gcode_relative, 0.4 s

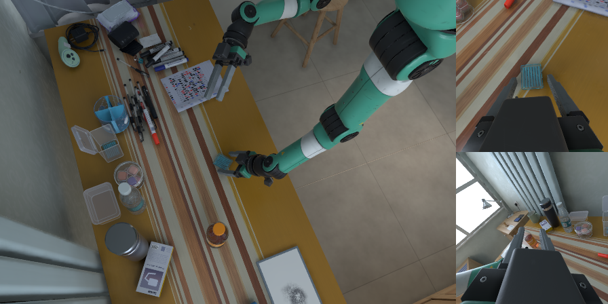R 291 40 357, 52 82 -23, 60 -55 -58, 32. L 249 122 22, 45 -42 -78, -68 -73 0, 66. Base. Camera 427 505 1179, -15 -34 -93, -97 22 8

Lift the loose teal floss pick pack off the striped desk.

T2 G91 G1 X0.4 Y0.1 Z-0.8 A-0.3 B0.3 C0.0 S62.0
